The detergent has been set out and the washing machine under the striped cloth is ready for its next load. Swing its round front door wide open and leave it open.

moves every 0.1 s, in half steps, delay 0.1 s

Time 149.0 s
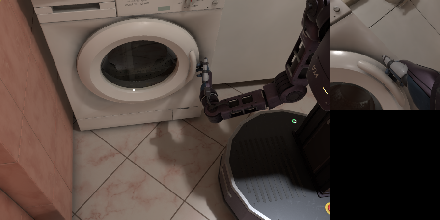C556 R531737454422501563563498578000t554580567i520567588m504571593r489566589l474557577e607709414

Rm499492499
Ri499499500r501496499
hold
hold
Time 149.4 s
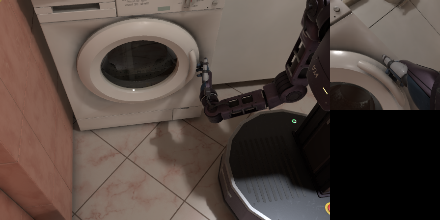C556 R531737454422501563563498578000t554580567i520567588m504571593r489566589l474557577e607709414

hold
hold
hold
hold
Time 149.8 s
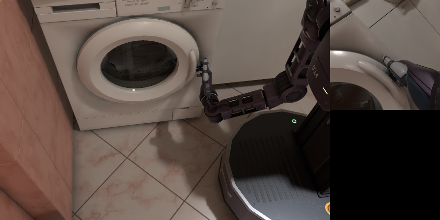C556 R531737454422501563563498578000t554580567i519567588m504571593r489566589l474557577e607709414

hold
Ri500499500
hold
Rm501492498
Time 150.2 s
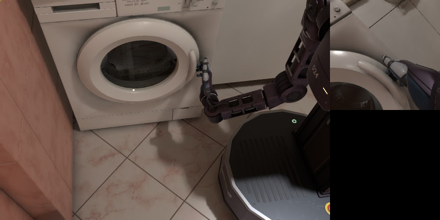C556 R531737454422501563563498578000t554580567i519567588m504571593r489566589l474557577e607709414

Rr501495500
hold
R487496495
hold
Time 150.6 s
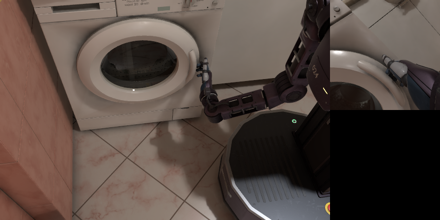C556 R531737454422501563563498578000t554580567i519567588m504571593r489566589l474557577e607709414

hold
Rr500495500
hold
hold
